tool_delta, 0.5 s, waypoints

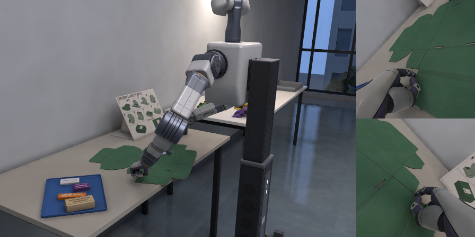R -38 725 2012, -7 100 1, -99 -7 13, 0, tips 32 78 94, 28 108 121, 5 40 64, -10 38 59, -22 37 54. L -151 727 1517, -3 100 6, 62 6 -78, 0, tips 33 -78 95, 29 -112 121, 6 -40 64, -10 -37 59, -22 -37 54. Base. Camera 1509, 1 26 97, 100 -3 0

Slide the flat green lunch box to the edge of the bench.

R510390496502501494500t500500500i500493502m500500500r500500500l500500501 L506511502498500506500t500500500i498509503m500500500r500500500l500500501
